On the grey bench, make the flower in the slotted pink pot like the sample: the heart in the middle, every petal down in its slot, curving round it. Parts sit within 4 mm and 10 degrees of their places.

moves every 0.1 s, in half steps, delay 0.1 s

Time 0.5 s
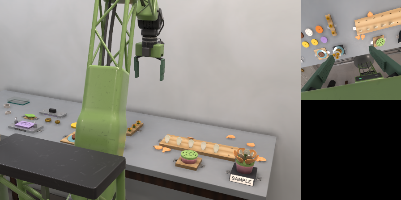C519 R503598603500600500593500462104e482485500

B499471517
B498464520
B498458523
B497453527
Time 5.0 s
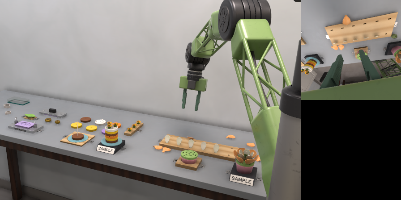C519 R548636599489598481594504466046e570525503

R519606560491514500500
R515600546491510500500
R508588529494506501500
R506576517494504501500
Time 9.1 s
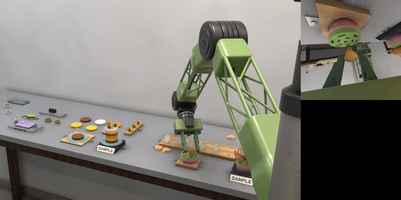C519 R546660548510560421599500512038e559543515

R500500500
hold
R500502500
R500506500497502499500
R500508500
R500510500
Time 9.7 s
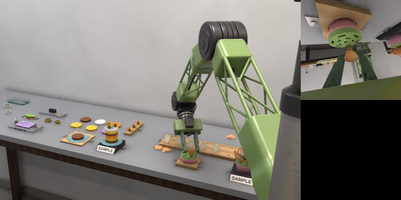C519 R546660548509560420599500512038e559544516

R499510498
R500510500
R500508500
R500504500
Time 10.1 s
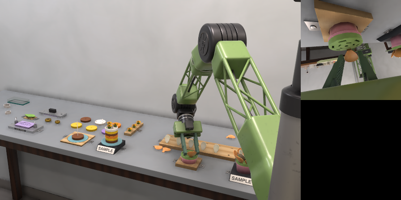C519 R546662548509559420599500511038e558545517

R500502500
hold
hold
R500500500500500500508
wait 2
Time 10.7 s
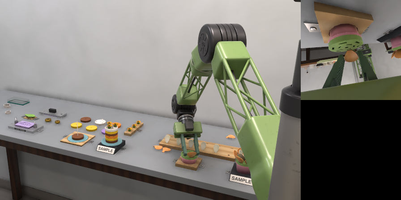C519 R546663548509559420599500511038e558545517

hold
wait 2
R500496500
R500490500
R503482501503500501500
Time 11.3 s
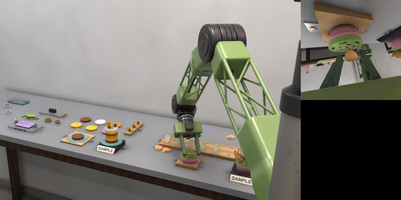C519 R546663548509559420599500511046e558545517

R507472505504502500500
R524470517512506501500
R549480536524510499500
R575490552532516497500
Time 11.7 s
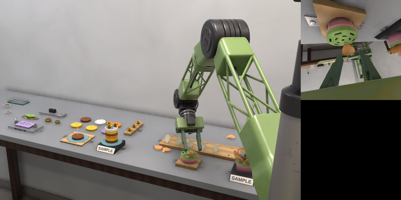C519 R548658550508563423600500510046e561541514

R592498566538520496500
R602504574543522496500
R606506576544522494500
R607512578544522494500
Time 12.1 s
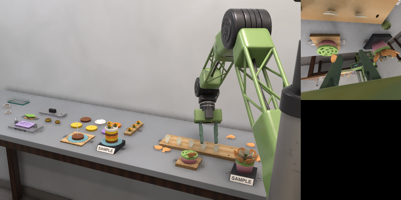C519 R567657563500582442600497495046e576532510

R610518579541522493500
R611520578541522493500
R609524579541522493500
R605526575537520493500
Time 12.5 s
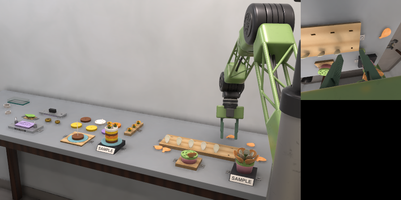C519 R591660580497595470597496477046e592529507

R596530570532518493500
R582534560529516494500
R566534547522512495500
R546538533513508495500
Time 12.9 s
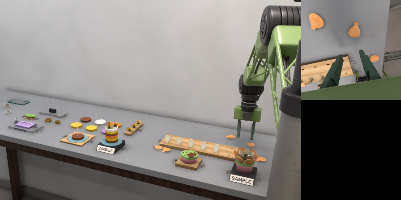C519 R612666595499600494593499462046e603531509

R525536519
R512524510504502498500
hold
R500504500
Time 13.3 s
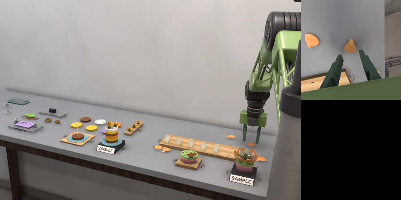C519 R619673600501600500591500459046e607535512

hold
hold
hold
R500510500498500501500
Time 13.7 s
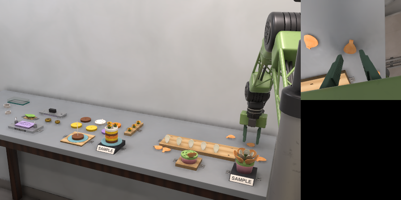C519 R619673600501600501591500458046e607535512

R500518500
R500522500
R500518500
R500514500
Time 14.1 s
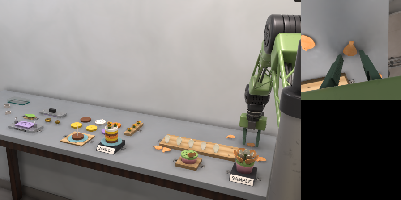C519 R619677600500600500591500458046e608537513

R500510500500500500490
hold
hold
hold
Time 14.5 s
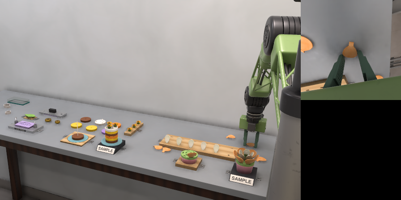C519 R619679600500600500591500458037e608539514

R500498500
R496482497500498500500
R492464493500492500500
R478452482496478496500
R461450471489464492500
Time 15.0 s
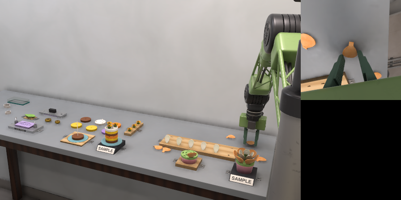C519 R619675599500600500592500461037e607536512

R440450456481450489500
R431454448474438488500
R423462445469432487500
R421468441463430485500
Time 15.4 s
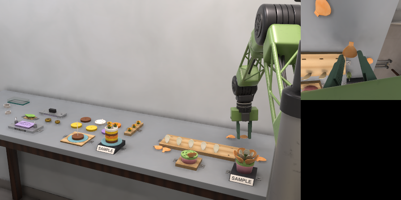C519 R607664591510599489599490497037e596529507

R420472440461432484500
R421480441458432483500
R420482440456434484500
R420484440453436483500
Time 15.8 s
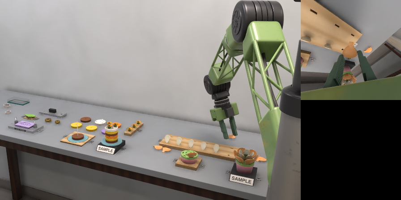C519 R590658578531591473585486550037e578527506

R421488441450436481500
R423492445447438480500
R429494448450446481500
R435496452454454481500
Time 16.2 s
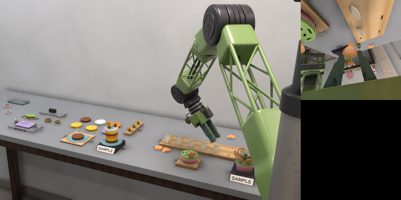C519 R572655565558573464550503587037e557531505

R444502461460462482500
R455506469465470484500
R470510477474480488500
R481514485482488491500
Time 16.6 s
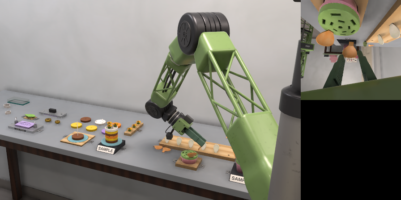C519 R560655556577553465524526593037e540537505

R493508495
hold
hold
hold
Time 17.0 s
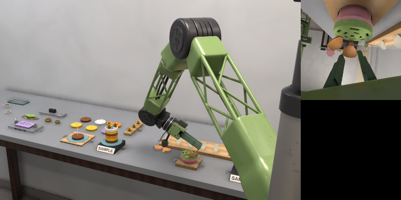C519 R558656555581547465520533592037e536540506

R497504499
R497506499498500501500
R498508501
R500508500
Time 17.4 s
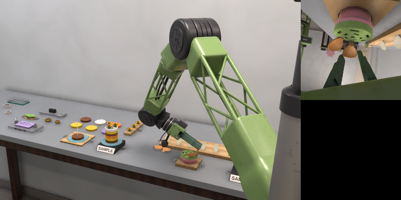C519 R557657554581547465520533592037e536541506

R500510500
R500510500
R500508500
R500504500
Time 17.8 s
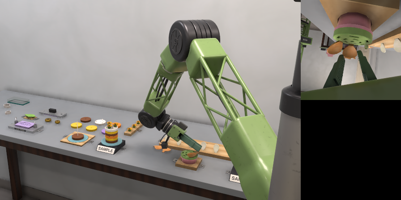C519 R557659554581547465520534592037e535542507

hold
hold
hold
R500500500500500500509
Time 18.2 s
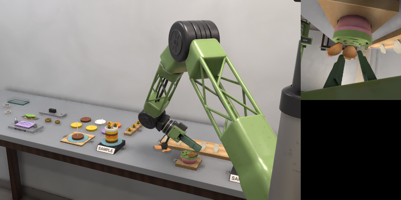C519 R557660554581547465520534592037e535542507

hold
hold
hold
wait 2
R500496500
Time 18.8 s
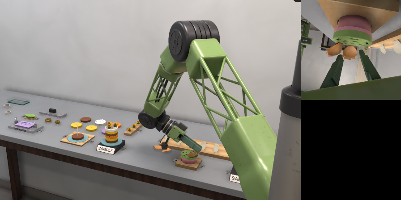C519 R557660554581547465520534592046e535542507

R500490500
R502480499
R503468501499500503500
R517466503496500513500
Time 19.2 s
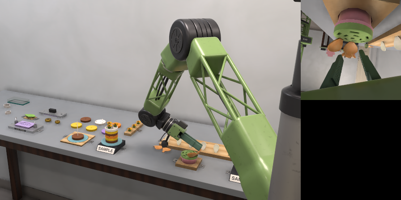C519 R558657554581547465520534592046e536541506

R540476509491498531500
R566490516487492549500
R581500519484488562500
R591506521486482565500
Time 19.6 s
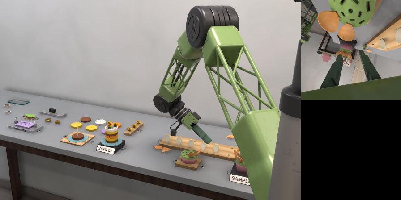C519 R568653557567565463506545589046e547531503

R597510523493478566500
R596514525500476563500
R598518525507472557500
R596522525513470552500
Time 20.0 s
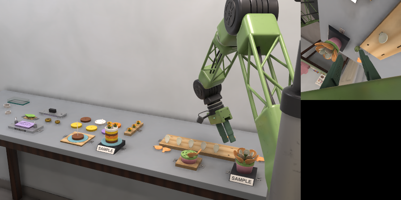C519 R589655562535588469469543585046e573521499

R595524524518468545500
R594528526521468537500
R590532524522468529500
R583538523522470522500
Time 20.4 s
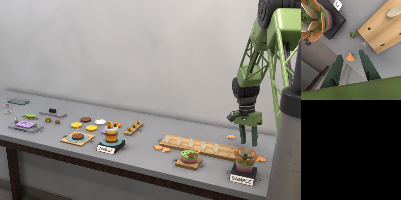C519 R610661567510599487439517578046e595516495

R569542517519476515500
R551542512513482509500
R531538509507488505500
R515530504
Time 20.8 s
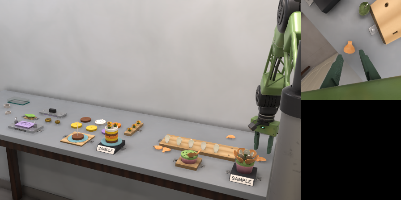C519 R624670571501600500426501567046e609519496

R505518502
R500508500
hold
hold
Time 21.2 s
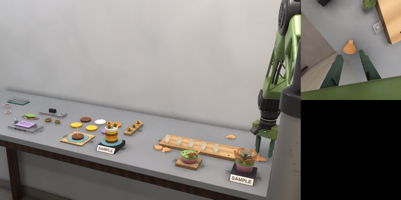C519 R625673571501600500425500566046e611521498

R500508500
R500518500
R500522500
R500518500
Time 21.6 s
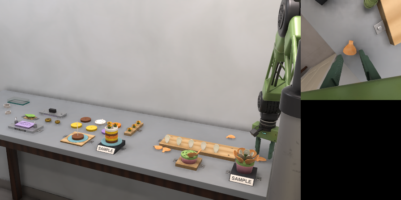C519 R625676571501600500425501567046e612522499

R500514500
R500510500500498500491
R500504500
hold
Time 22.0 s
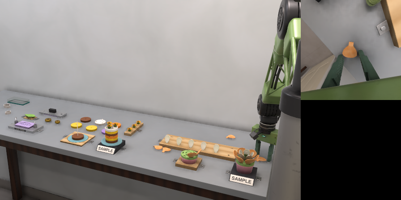C519 R625679571501600500425500566038e612524501

hold
R500498500
R497484499502500499500
R493466499501500497500
R474452497500500491500
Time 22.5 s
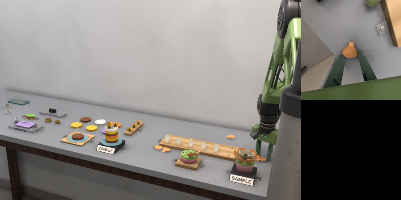C519 R625677571501600500425500566037e612523500

R454448498498500483500
R430446495495498473500
R414452494495496464500
R404460492499496458500
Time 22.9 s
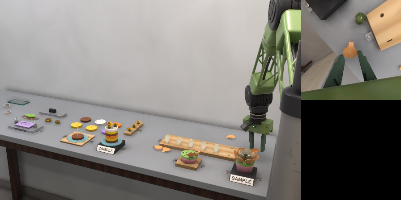C519 R615666570513599499425511565037e600517495

R404466492504496455500
R408472495511494454500
R408476495515494454500
R406482496522492455500
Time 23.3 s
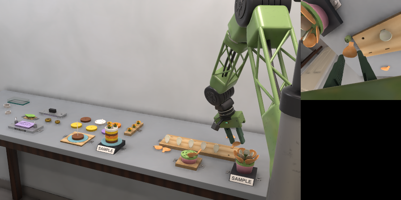C519 R595658569544590503430533563037e576514492

R402484498530486458500
R402486498535482462500
R407492498537482468500
R417498500537480475500
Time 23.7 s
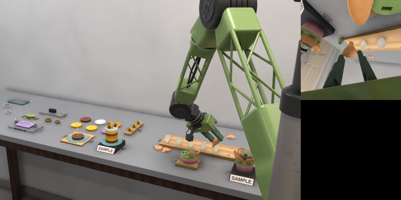C519 R573655568568569525435540565037e552517489

R430500499531480482500
R448506499523484488500
R466514499515488495500
R481514498510494497500
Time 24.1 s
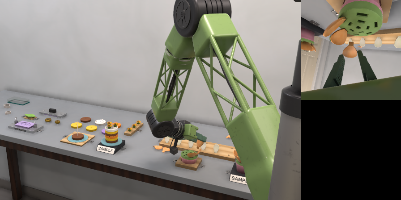C519 R558655568572550549432535565037e536521488

R493506499504498498500
hold
hold
hold
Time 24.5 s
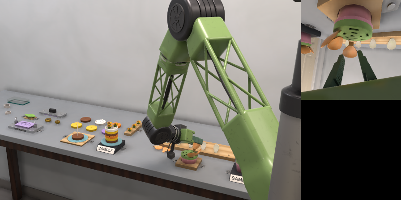C519 R555656568571546553431533564037e533523489

hold
hold
R499504498
R499508498
R499510498
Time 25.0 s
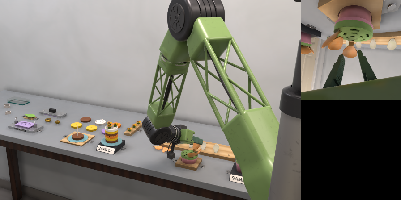C519 R555657568571546553431533564037e533523489

R500508500
R500508500
R500510500
R500508500
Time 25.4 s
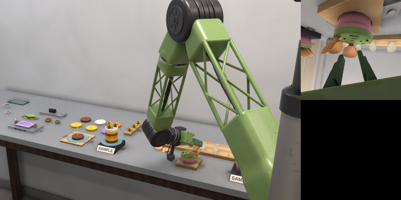C519 R555659568571546553431533564037e532525490

R500504500
R500502500
hold
hold
R500500500500500500509
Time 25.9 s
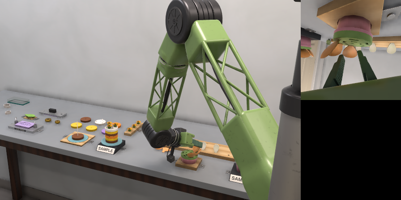C519 R555660568571546553431533564037e532526491

hold
hold
hold
hold
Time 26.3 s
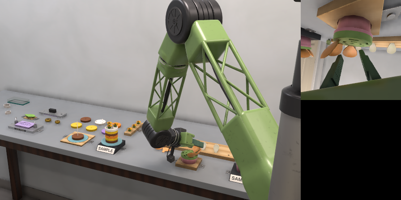C519 R555660568571546553431533564046e532526491

R500498500
R500496500
R500492500
R498490501500500500506
R491486505499506503500
